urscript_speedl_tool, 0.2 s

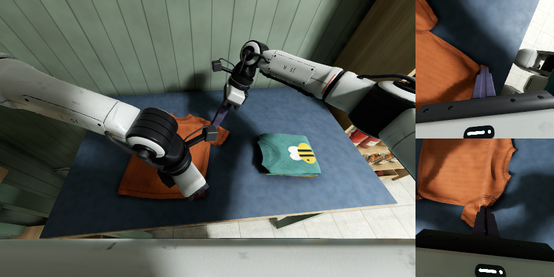R 25 453 386, -39 90 -19, 9 24 97, 3. L -25 447 146, 22 97 -2, 56 -14 -82, 0. Base. Head 0 54. Camera 479, 0 81 58, 100 0 0

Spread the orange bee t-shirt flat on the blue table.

speedl(in_tool([0.000, 0.000, 0.000, 0.00, 0.00, 0.00]), a=5) # right
rq_move(255) # right
speedl(in_tool([-0.006, 0.002, 0.044, 0.01, -0.03, 0.00]), a=5) # left
rq_move(255) # left
set_base([0.000, 0.000, 0.00])
set_head([0.00, 0.00])
